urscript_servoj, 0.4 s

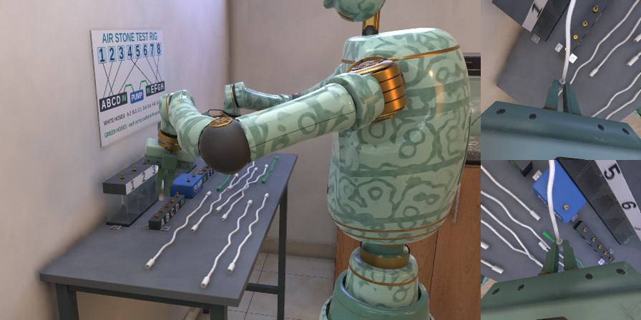R joints 59 40 -56 112 90 -121 39, 510 -205 908, 31 -4 -95, 81 -52 28, 10. L joints 80 41 -76 102 97 -101 23, 541 179 930, 26 -7 -96, -89 -40 -21, 10. Torso joints 309. Base. Camera 125 1140 1304, 22 -94 -28, -97 -23 0
servoj([1.0363, 0.6999, -0.9804, 1.9477, 1.5649, -2.1136, 0.6794]) # right
rq_move(232) # right
servoj([1.3903, 0.7149, -1.3211, 1.7861, 1.6937, -1.7599, 0.4080]) # left
rq_move(232) # left
set_torso([0.309])
set_base([0.000, 0.000, 0.0000])

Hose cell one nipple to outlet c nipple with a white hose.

servoj([0.9364, 0.7539, -0.8910, 2.1212, 1.3855, -1.9407, 0.8440]) # right
rq_move(255) # right
servoj([1.3199, 0.8439, -1.1930, 1.9036, 1.5957, -1.5324, 0.4375]) # left
rq_move(255) # left
set_base([0.000, 0.000, -0.0001])
